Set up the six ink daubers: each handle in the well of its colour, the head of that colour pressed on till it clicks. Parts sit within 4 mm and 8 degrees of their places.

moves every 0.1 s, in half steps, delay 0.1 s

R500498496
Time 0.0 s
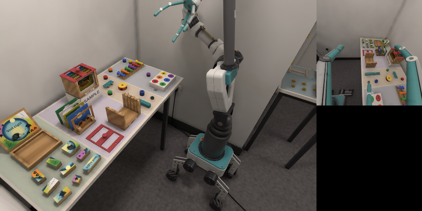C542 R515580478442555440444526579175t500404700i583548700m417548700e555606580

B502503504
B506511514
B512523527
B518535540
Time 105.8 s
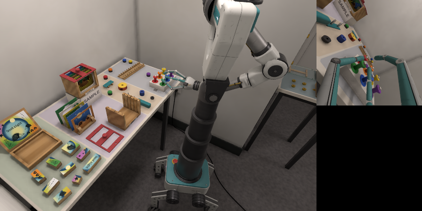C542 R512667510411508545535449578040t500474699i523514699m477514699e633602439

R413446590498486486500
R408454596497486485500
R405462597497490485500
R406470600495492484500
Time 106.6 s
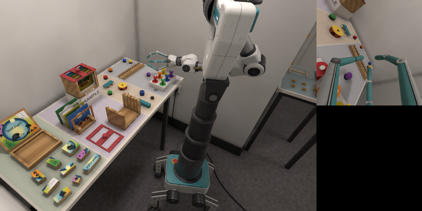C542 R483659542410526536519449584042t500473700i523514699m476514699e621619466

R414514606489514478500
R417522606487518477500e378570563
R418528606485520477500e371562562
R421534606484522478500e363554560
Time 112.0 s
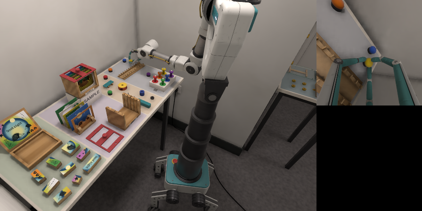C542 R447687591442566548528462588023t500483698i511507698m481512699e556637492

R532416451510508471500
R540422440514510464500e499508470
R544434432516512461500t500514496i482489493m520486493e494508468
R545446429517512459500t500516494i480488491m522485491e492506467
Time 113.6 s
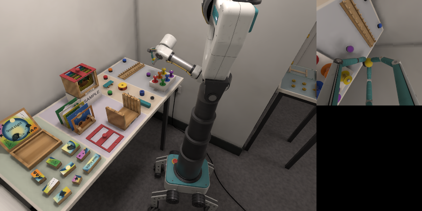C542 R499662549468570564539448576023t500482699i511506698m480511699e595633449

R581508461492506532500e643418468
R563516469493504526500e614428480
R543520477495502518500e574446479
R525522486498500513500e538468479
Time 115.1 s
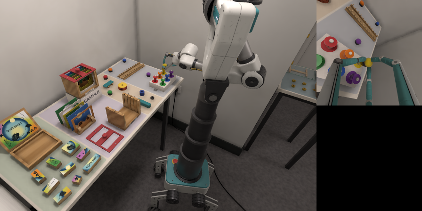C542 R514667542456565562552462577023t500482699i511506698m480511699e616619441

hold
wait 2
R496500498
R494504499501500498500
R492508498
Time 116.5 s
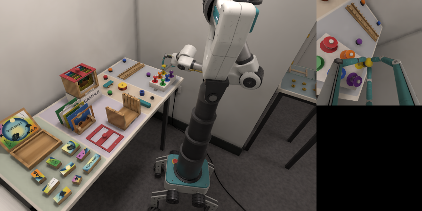C542 R512669542457566562551462577023t500482699i512506698m482512699e614621441

R499516497t499518493i477488490m520482491
R501518498t499519493i475487489m520480491
R501520498i474488489
R500522500t500518494m519478491
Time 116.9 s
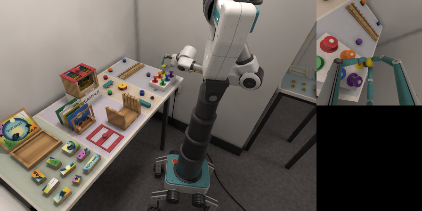C542 R512670542456565562551461577022t500484698i514506699m484514698e614621440

R500522500
Rt500517494i474487489m521482491
hold
hold
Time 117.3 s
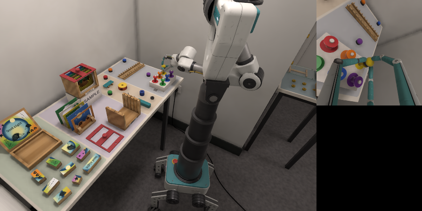C542 R512671542456565562551461577022t500484697i516505699m487516697e614621440

hold
Rt500518494i470486487m522479490
R500514500t500524491i463481482m530474485
R500516500t500525491i462481481m531474484
R500520500m531473484
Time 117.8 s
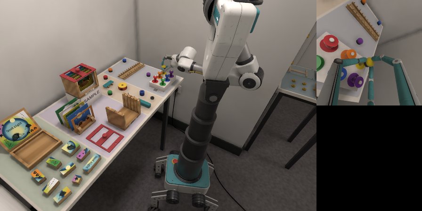C542 R512671542456565562551462577022t500485697i515506699m486516698e614621441

R498524499
hold
hold
R500522500
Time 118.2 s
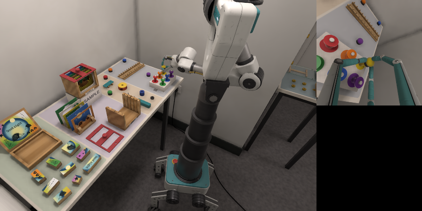C542 R512672542456565562551461577022t500486697i515507699m486516698e613621440

hold
hold
R500510500t500515495i476487491m519484492
R500500500t500502499i496498499m503497499
R500498500t500499500i501500500m499500500e505498512
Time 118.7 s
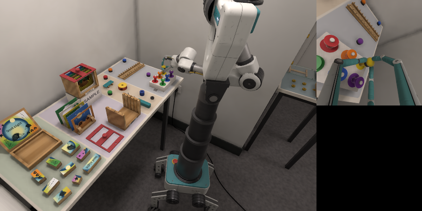C542 R512672542456565562551462577023t500486697i516507699m486517698e614621440

R500496500t500498500i501500500m499501500e506498510
Ri501501500m498501500e504500509
R498492499t500498500i502501500m498501500
R494472499503498499500t500493501i507505500m494501500
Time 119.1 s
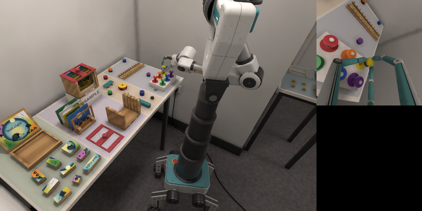C542 R512671543457566561551462577028t500483697i518508699m484518698e614621441

R482452500505496498500t500491502m493498501
R451444508512494495500m495497501e475526539
R414450519517490489500t500496501i501502501m498496501
R383472530523488487500
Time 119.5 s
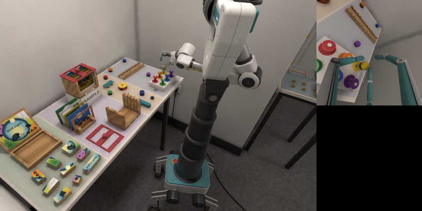C542 R506664544456564563548457577041t500474699i524513699m477515699e611624446

R368492538523488485500m499499500e394568571
R363510535523488487500e387562568
R360516532516488490500m499500500e385554567
R358520526510488494500e383544561
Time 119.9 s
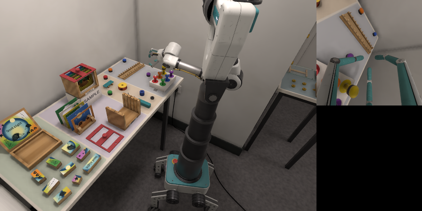C542 R485664550457559568539445573042t500473699i524514700m476514699e594635456

R357520521504490497500e384536560
R357522516500490500500e384528555
R357522512494492504500e385522553
R359522508490492506500e385514549
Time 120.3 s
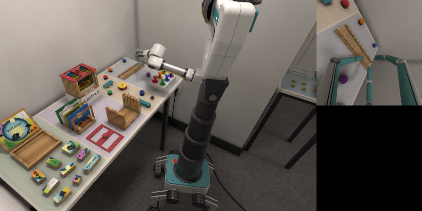C542 R461668553454559566535443575042t500473699i524514700m476514699e574640465

R360520505485492508500e386508547
R360522502482492509500e388500544
R362524501482492509500e389496542
R368530502482492509500e396490541
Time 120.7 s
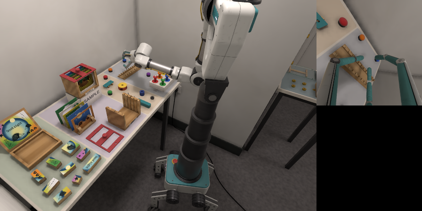C542 R438672554449562559534452581042t500473699i524514700m476514699e555641471

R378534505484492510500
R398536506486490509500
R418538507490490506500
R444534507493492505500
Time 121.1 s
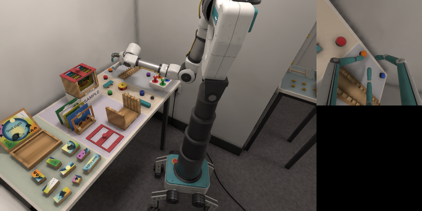C542 R421678554444564552532459585042t500473699i524514700m476514699e544639475

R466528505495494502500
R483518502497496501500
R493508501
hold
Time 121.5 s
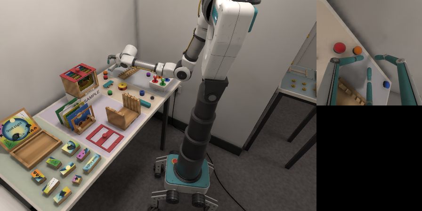C542 R414683555441565548530462588042t500473699i524514700m476514699e538637478

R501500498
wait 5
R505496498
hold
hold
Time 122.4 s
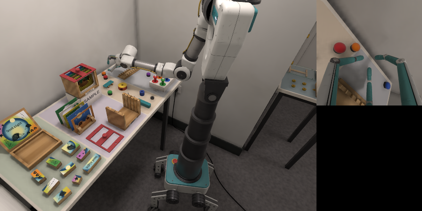C542 R414683555441565548530462588042t500473699i524514700m476514699e538638478

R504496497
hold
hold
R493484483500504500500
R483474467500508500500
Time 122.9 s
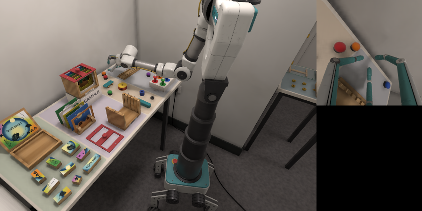C542 R415683555441565548530462587042t500473699i524514700m476514699e538638478

R468466439500512500500e461494458
R460470421500514500500
R458486424500514500500
R462506442502512501500
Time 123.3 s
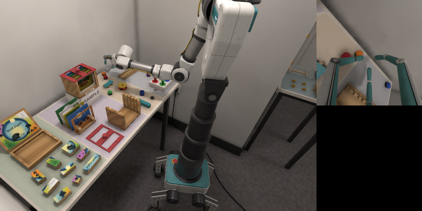C542 R409679545445565552536462585042t500473699i524514700m476514699e532637469

R472518467502508501500
R482522486
R492516498
R497510501500502500500
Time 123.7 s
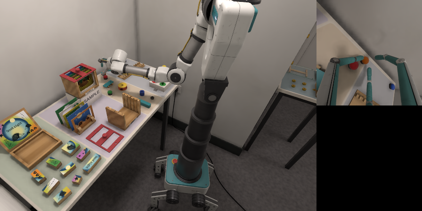C542 R405682541447565554539462584042t500473699i524514700m476514699e527635466

hold
hold
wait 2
R499504502
R496510507497500501500
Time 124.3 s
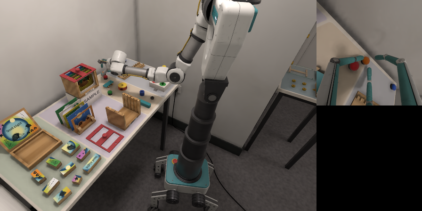C542 R405683541447565555540462583042t500473699i524514700m476514699e527635466

R493518510
R493520510
R494524508
R494520508
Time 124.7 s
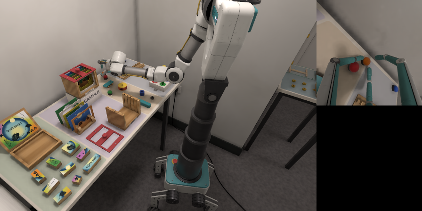C542 R404686543447565554540463584042t500473699i524514700m476514699e525634468

R495518506
R497512505
hold
hold
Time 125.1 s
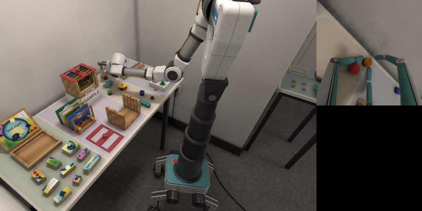C542 R403690544447566554540463584042t500473699i524514700m476514699e524634469

hold
Rt500502500i497498499m502499500
Rt500504500i495497499m504497500
Ri495497500
Rt500504500i496498500m504497500
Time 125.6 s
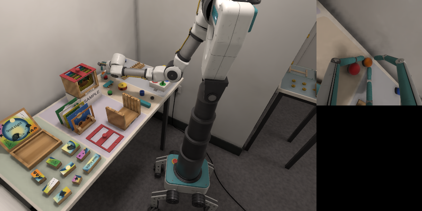C542 R403690544447566554540463584034t500476699i520511699m479512699e524634469

Rt500504500i496498500m504498500
Ri496498500m504498500
Rt500499500i496498500m499500500
Rt500498500i496498500
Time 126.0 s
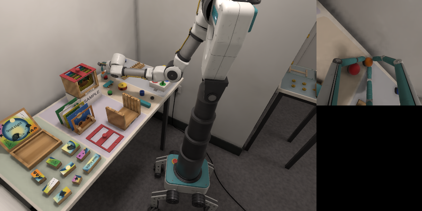C542 R403690544447566554540463584028t500478699i515509699m481512700e524634469

Ri496498500m499500499
Ri496498500
Ri500499500
Rt500506498i493496497m508495498
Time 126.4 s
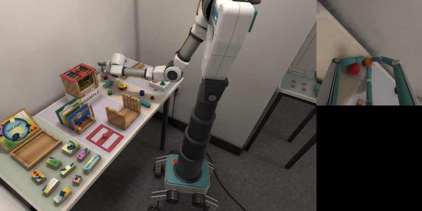C542 R403690544447565554540463584028t500477699i512507700m480512699e524634469

Rt500510497i489493495m513493496
hold
R504496497t500510497i487493495m513492496
R511482497504498500500t500512497i485491494m515490495
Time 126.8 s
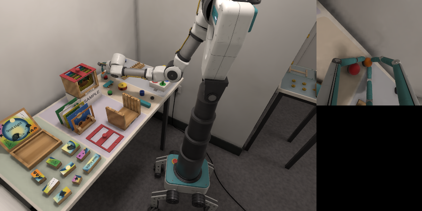C542 R403690544447565554540463584024t500479698i511506699m482511699e524634469

R525464495506498501500t500513496i484491493m517489494
R555450494515494501500e564524493
R584446494523492503500e601532491
R613454495532488503500e633534490
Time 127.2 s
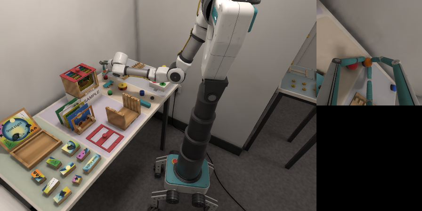C542 R409684544445562557538458582023t500479698i510506698m482511699e532637467

R628460496536488505500t500513496i483490493m518488493e652528488
R637466496538486504500t500516496i481489492m521487492e658520487
R637470496536488505500t500518494i478487490m523485490e657510484
R639472493529490504500t500519494i477487489m524484490e651500478
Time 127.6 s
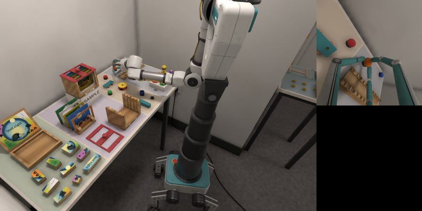C542 R430677544440549563533443575023t500479698i510506698m483511699e557641465

R636472489523494503500e643490472
R636470484i478487490e634482467
R634468479506502501500e625476463
R634466475497506501500t500512497i486491494m517488494e617470461
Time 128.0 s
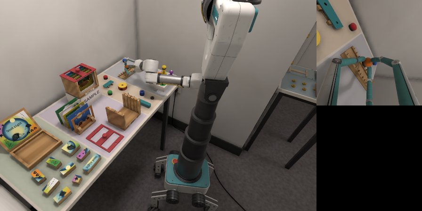C542 R452672543438542566532437570022t500480698i510506698m482511699e580639460

R634466472491510500500e610464460
R631464468484514501500e604460459
R628464465478518500500e597456460
R627464462473520500500e591452459
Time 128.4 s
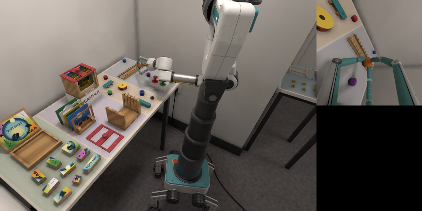C542 R473667538442547566537442573023t500479698i510506698m482510699e598633454

R626466461471520499500e586450459
R621472461470520498500e578448457
R613478464471520499500e568448459
R597490469474520498500e554454460
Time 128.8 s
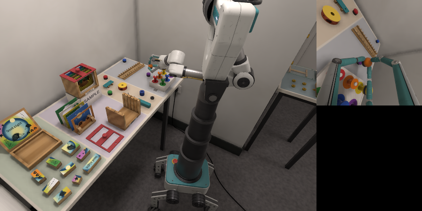C542 R494663532449558564544454577023t500479698i510506698m482510699e612624447

R581502474480518499500e541460465
R555512481486514497500e529474479
R535516489492510498500e521484495
R516514495e514492512
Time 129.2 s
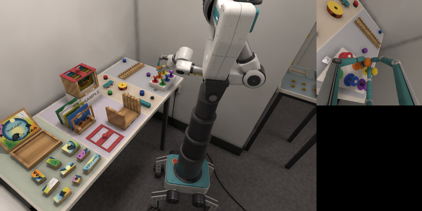C542 R505665529455565562551461577023t500479698i510506698m482510699e617619442

R506510496e513496523
R501504498
hold
hold
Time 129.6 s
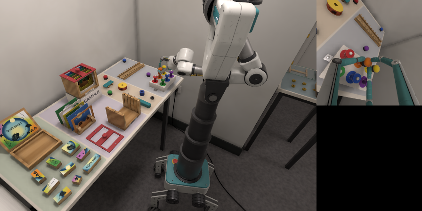C542 R506667529456565562551462577023t500479698i510506698m482510699e619618445

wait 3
R496500498
hold
R496500498
hold
hold
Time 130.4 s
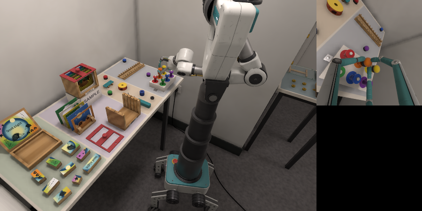C542 R506667529456565562551462577023t500479698i510506698m482510699e619618445

R497500501t500518494i480488491m523484489
R496504503t500519494i478487490m525483489
R495506506
R495508506t500519494m525483489
R496506503
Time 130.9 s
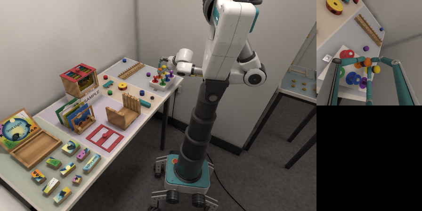C542 R505668530456565562551462577022t500479698i510505698m483510698e618619445

R497506501
R498504499
R498506499
R499508497
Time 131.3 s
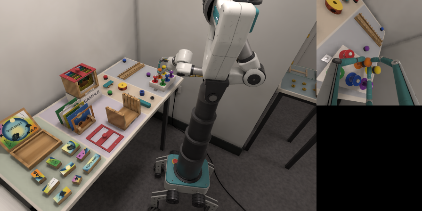C542 R505669530456565562551462577022t500479698i510505698m483510698e618619445

R501510498
R501512498t500522493i474485488m528480487
R501514498t500525491i470484485m530477485
R501516498t500528490i465482482m531475483
